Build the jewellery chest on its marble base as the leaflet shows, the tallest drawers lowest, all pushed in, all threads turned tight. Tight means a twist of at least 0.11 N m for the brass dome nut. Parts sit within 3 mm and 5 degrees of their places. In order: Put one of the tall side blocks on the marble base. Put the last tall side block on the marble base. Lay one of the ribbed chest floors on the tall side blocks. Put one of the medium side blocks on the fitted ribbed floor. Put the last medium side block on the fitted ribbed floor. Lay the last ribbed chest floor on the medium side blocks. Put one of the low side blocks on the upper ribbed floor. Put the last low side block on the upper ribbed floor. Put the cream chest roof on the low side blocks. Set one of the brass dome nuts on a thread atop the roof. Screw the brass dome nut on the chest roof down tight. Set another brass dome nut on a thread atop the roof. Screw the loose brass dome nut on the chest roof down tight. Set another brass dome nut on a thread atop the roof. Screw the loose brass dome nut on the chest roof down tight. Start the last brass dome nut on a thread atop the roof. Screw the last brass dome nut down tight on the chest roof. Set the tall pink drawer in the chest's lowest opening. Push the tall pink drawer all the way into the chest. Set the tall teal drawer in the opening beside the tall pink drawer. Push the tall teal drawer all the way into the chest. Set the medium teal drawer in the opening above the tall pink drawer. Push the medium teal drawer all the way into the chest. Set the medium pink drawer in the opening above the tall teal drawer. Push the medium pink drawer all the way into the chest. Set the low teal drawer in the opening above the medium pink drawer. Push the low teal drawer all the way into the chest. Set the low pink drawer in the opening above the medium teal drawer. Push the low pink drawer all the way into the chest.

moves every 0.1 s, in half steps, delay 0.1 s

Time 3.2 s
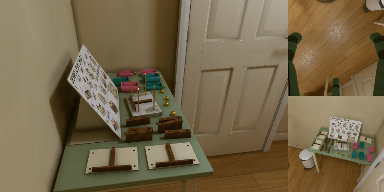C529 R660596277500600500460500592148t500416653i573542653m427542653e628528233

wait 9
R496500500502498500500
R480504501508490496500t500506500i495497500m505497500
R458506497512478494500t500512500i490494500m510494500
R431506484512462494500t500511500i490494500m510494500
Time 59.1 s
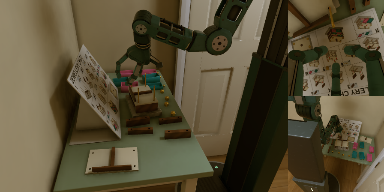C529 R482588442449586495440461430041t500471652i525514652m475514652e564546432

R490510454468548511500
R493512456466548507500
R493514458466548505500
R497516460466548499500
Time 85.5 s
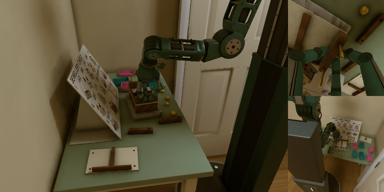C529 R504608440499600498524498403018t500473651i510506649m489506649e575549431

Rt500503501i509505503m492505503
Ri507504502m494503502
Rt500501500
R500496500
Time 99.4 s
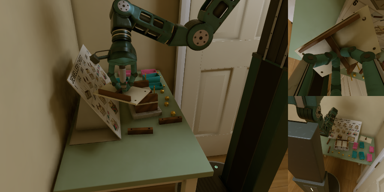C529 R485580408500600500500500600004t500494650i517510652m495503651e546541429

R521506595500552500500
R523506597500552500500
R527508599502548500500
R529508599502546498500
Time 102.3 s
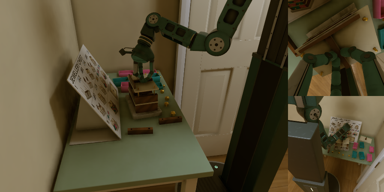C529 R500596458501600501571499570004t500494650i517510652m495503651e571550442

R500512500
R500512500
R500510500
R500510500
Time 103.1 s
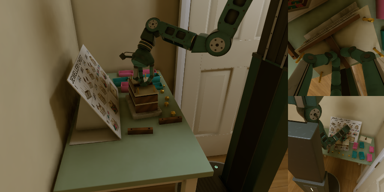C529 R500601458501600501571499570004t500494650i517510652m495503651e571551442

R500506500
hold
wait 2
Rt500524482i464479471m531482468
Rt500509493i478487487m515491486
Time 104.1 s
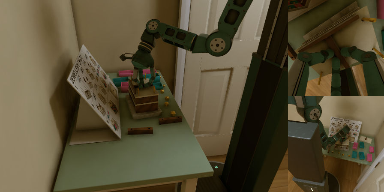C529 R500602458501600501572499570019t500482652i518510652m487508651e571551442

Rt500495501m495503501
Ri501500500m500500501
R498488498t500499500i498499499m501499500
R498464498t500505498i493496497m506497497
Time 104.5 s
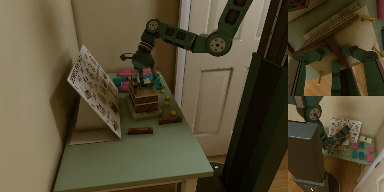C529 R500602458501600501572499570031t500476653i520512653m479512653e571551442

R498436494500498500500t500505498i495497497
R497416484500494500500t500500499i501500499m500500499
R491426458500482500500t500493501i508505502m494503502
R485458423500468498500t500491501i509505502m492504502
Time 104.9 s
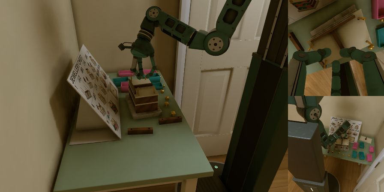C529 R499588456500600501569499572024t500479651i517510650m482510651e569550442

R483492399498456498500t500494501
R486518391498450500500
R490536396498448500500
R495548400498446500500
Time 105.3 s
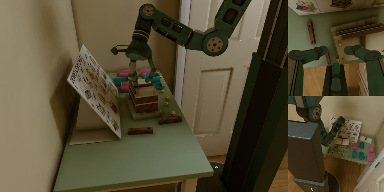C529 R496587435500600501542499591040t500471652i524514652m475514652e565549438

R499562412498448500500
R503578426498452500500
R504588444496460500500
R503590464496472502500
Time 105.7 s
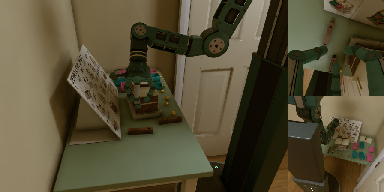C529 R496602417501600501506499600040t500471652i524514652m475514652e563549433

R503580480498482502500
R502560492
R500536498500498500500
hold
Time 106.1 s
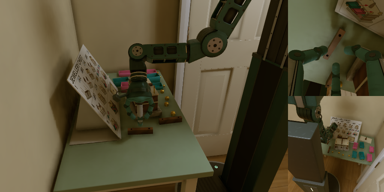C529 R497617413500600500495500600040t500471652i524514652m475514652e561548432

R500502500
hold
hold
R500522500
R502542502
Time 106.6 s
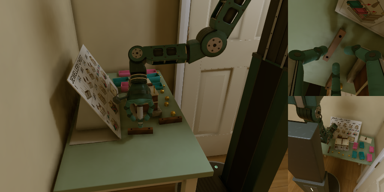C529 R497618413500600500495500600040t500471652i524514652m475514652e560548432

R500546502
R500540500
R500524500
hold
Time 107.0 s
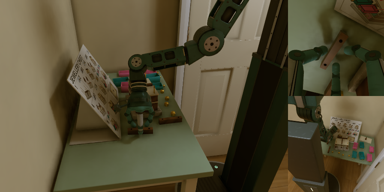C529 R497627413501600500495500600040t500471652i524514652m475514652e557547432

hold
Rt500502500i498499500m502499500
Rt500504500i497498500m504498500
Rt500504500
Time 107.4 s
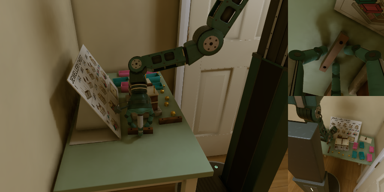C529 R497628413500600500495500600040t500471652i524514652m475514652e557546432

Rt500504500i497498500m504498500
Rt500504500i496498500m504498500
Rt500504500m504498500
Rt500504500i496498500m504498500
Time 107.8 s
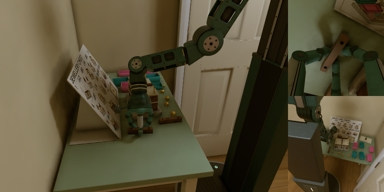C529 R497628413500600500495500600030t500477652i520512652m480512652e557546432

Rt500504500i496498500m504498500
Rt500499500m504497500
Rt500499500i501500500m505497500
Rt500501500i499500500m501499500
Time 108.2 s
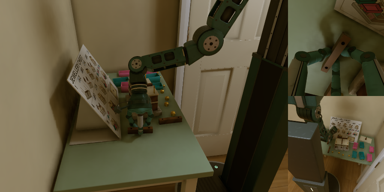C529 R497628413500600500495500600023t500479653i517510652m483510653e557546432

Rt500515493i484491491m515491491
Rt500528485i470483479m528483478
Rt500535477i464479468m536479467
R500498500t500537476i471483475m530482473
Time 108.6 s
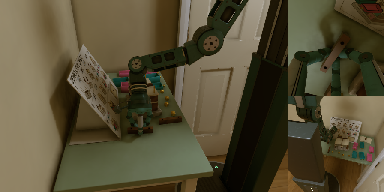C529 R497628413500600500495500600012t500479653i510506649m491505650e557546432

R500484500t500537477i477486481m524485479
R500470500i479486482m522485480
R500466500t500538476i479485482m522484480
R502474500i479484481m522484480
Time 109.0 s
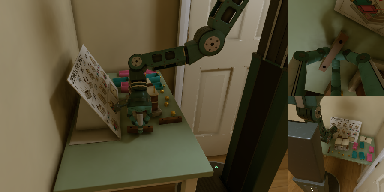C529 R496625413500600500495500600007t500477653i506503647m494503647e558547432

R502486500i480484482m521483480
R500494500i480483481m521482480
Rt500538475i481483482m520482480
Ri481482482m520481481
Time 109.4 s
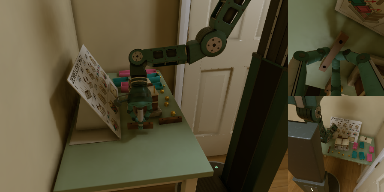C529 R497621413500600500495500600007t500477653i506503647m494503648e560548432

Ri482482482m519481481
Ri482482482m519481481
R502488500500496502500t500539474i483482483m518481481
R506464500500488502500i483481483m518480481
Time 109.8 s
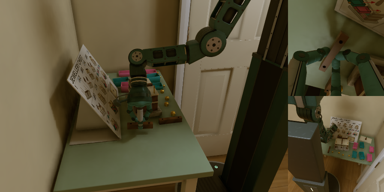C529 R497621413500600500494500600007t500477653i506503647m494503648e560547432

R508448504500476504500i484481484m517480482
R506444510500460508500i484481484m517480482
R493452516503452518500t500539473i485481484m516480482
R473462517505452528500i485481485m516480483
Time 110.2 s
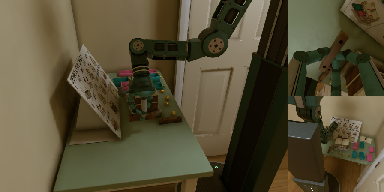C529 R497610415495600500473499596007t500477653i506503647m494503648e562548432

R459470519507456532500i486481485m515479483
R451472522511458534500i486480485m515479484
R451474526515458537500t500540473i487480486m514479484
R455474528517456535500i487480486m514479485
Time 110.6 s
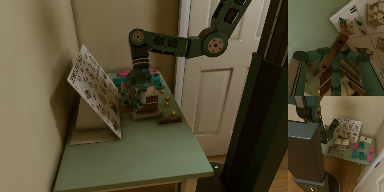C529 R488603419470595500445482582008t500477653i506503647m494503648e562548433

R459472533521456531500t500540472i488480486m513479484
R461472537525456529500i488480486m513478485
R469474541527456525500i489479487m512478485
R474476545529456521500i489479487m512478486
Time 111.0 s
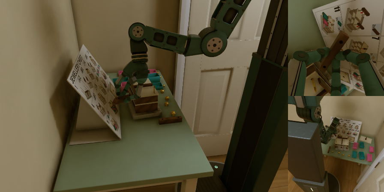C529 R479597427449586501429457556008t500477653i506503647m494503648e561548433

R480474549534456515500i490479488m511478486
R486476552538456511500i490479488m511478486
R488476554538458507500t500540471i490479487m511478486
R492478554538458505500i490479487m511478486
